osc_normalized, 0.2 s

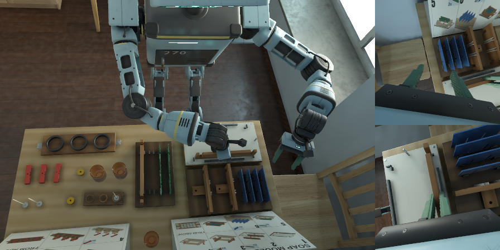R 506 152 872, -1 42 -91, 100 0 -1, 12. L 592 346 962, 39 -18 -90, -43 -90 0, 66. Base. Camera 890 -170 1914, -44 14 -88, 10 99 11

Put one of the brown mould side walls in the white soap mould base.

[0.013, -0.001, -0.021, -0.011, -0.008, 0.000, 1.00, 0.000, 0.000, 0.000, 0.000, 0.000, 0.000, -0.21, 0.000, 0.000, 0.000]
